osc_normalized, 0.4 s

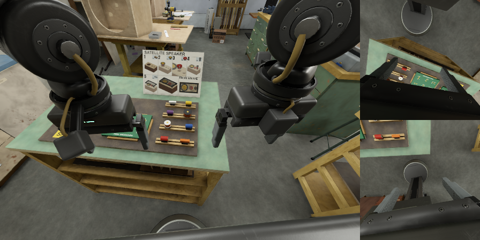R 278 -154 345, 0 0 -100, 0 -100 0, 110. L 294 119 328, 0 0 -100, 0 100 0, 110. Base. Camera 130 -6 584, 66 -5 -75, -8 -100 0

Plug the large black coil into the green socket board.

[-0.005, -0.003, -0.002, 0.000, 0.000, 0.000, -1.00, 0.001, -0.005, -0.001, 0.000, 0.000, 0.000, -1.00, 0.084, -0.009, -0.360]
